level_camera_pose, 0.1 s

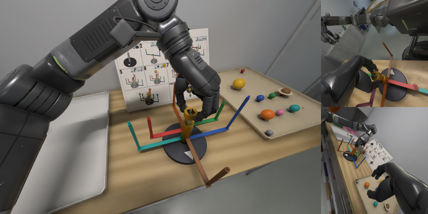R 486 106 113, -25 95 18, -78 -31 55, 42, tips 15 18 124, 24 75 125, 6 75 125, -10 40 66, -21 39 60. L 68 200 183, 0 100 -2, -80 1 60, 24, tips 14 -28 124, 24 -66 125, 6 -66 125, -10 -43 56, -22 -41 51. Base. Head 6 23. Camera 1116, -3 70 71, 100 4 0
R621526278475595518422469555042t500500500i500500500m500500500r500500500l500500500 L517550296500600498420501560024t500500500i500500500m500500500r500500500l500500500 B500500500 E500500

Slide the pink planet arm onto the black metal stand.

Rr500500501 L517553296500600499420501560009t502475491i498513496m500514494l501500500
